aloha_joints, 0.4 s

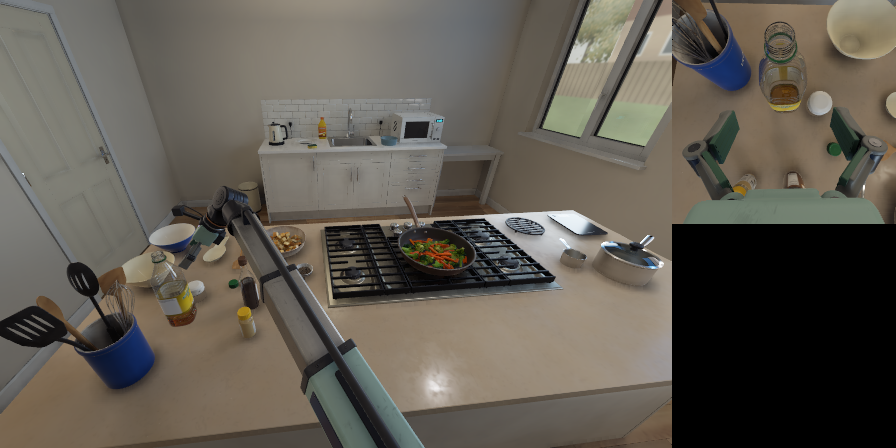R joints -30 105 172 175 38 -85 -61, 711 543 253, -6 68 -73, 100 9 0, 96. Torso joints 631. Camera 45 161 730, 86 -8 -51, -9 -100 0
[-0.523, 1.839, 0.172, 0.175, 0.666, -1.488, -1.072, 1.00, 0.631]

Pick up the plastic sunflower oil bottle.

[-0.576, 1.740, 0.174, 0.177, 0.780, -1.322, -1.119, 1.00, 0.631]
